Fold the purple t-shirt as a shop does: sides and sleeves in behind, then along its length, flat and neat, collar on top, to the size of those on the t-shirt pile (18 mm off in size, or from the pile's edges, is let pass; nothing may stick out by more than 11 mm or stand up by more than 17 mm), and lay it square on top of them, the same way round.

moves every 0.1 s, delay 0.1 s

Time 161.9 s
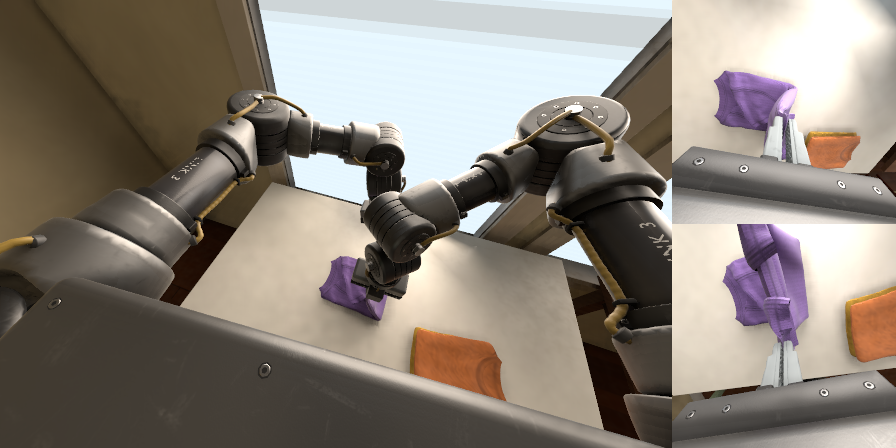C554 R523640298497600507594505468002e575545315 L536640337514598490593483468007e468555342 E514554

hold
R502499499 L502500499
L501500499
hold
hold
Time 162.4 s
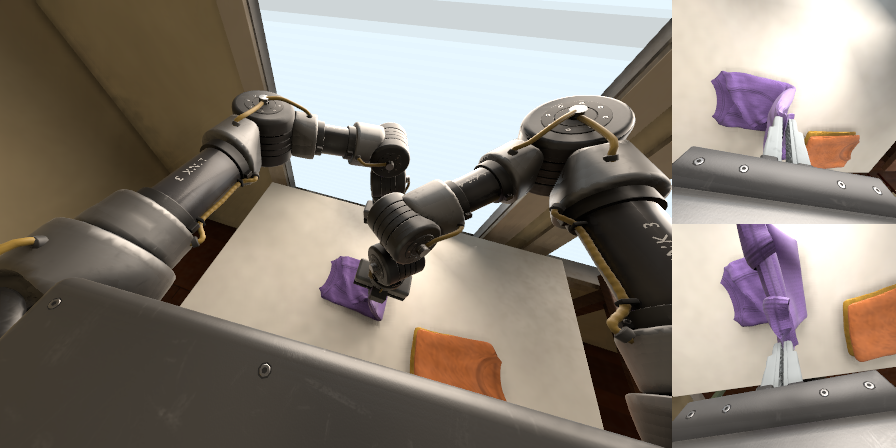C554 R524640298497600507594505467002e576545315 L537640337514598489593483467007e469556342 E514554

hold
hold
R494500502 L494500502
R487501505500500501500 L488500504500500499500
R481502507 L482501507
R479503508501500502500 L480502508499500498500
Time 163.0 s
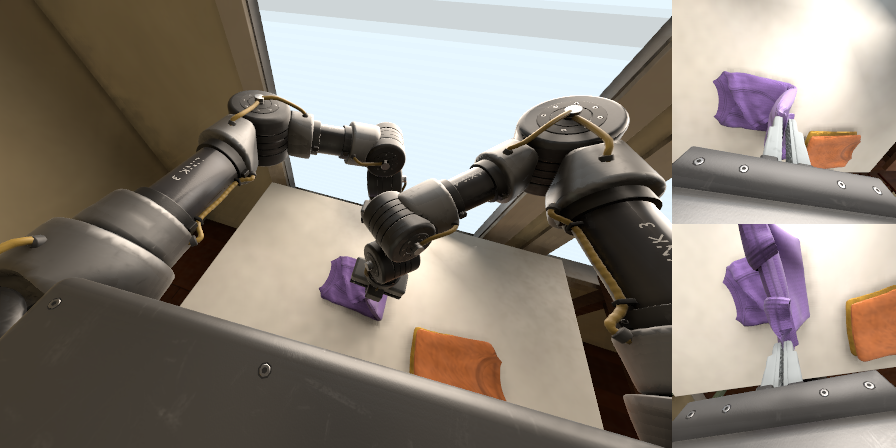C554 R520641299496600507594506467002e573546315 L533641338515598489593482467007e464556343 E514554

R477504508 L479504508
R477505509501500502500 L478505508499500498500
R476507509501500502500 L478507508
R476509510501501503500 L477508509499500498500
R476511509 L477510509
